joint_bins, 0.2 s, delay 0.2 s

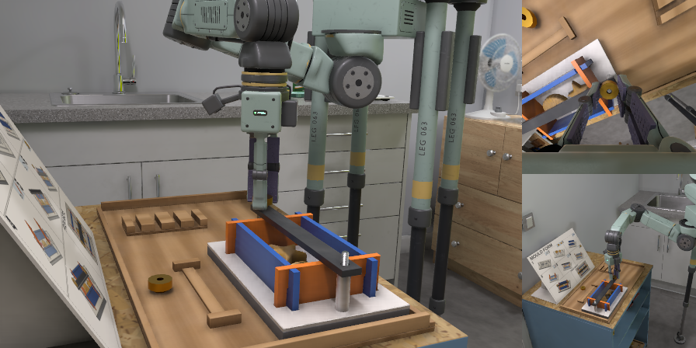R joints 44 108 -87 107 -72 87 124, 691 96 896, 0 0 -100, -88 -48 0, 27. Torso joints 618. Base. Camera 1311 523 1095, -80 -56 -22, -57 82 2

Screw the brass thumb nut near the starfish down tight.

128 129 128 128 129 127 137 39 128 128 128 128
